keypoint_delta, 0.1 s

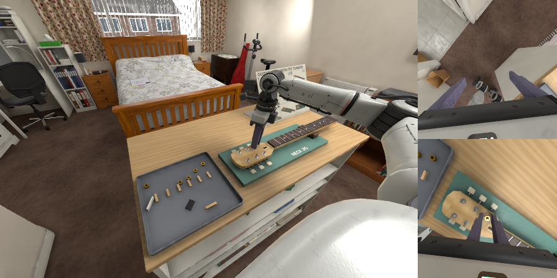R 200 401 475, 0 100 0, 58 0 82, 24. L -470 265 51, 0 100 0, 17 0 99, 128. Base. Camera 467, 0 62 78, 100 0 0

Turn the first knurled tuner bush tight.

R500500500520500492479500508
